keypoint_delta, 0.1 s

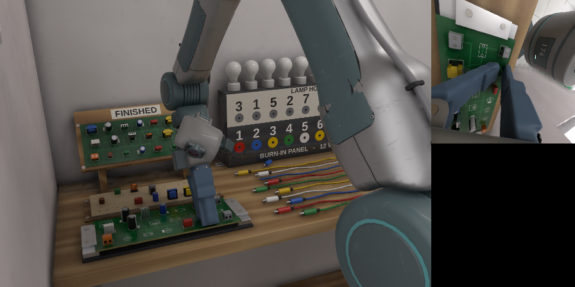R -25 369 662, 16 91 -37, 28 -40 -87, 10. Base. Camera 398, -1 32 95, 100 3 0

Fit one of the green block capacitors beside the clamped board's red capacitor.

R497485503499502507501499498 B500500500
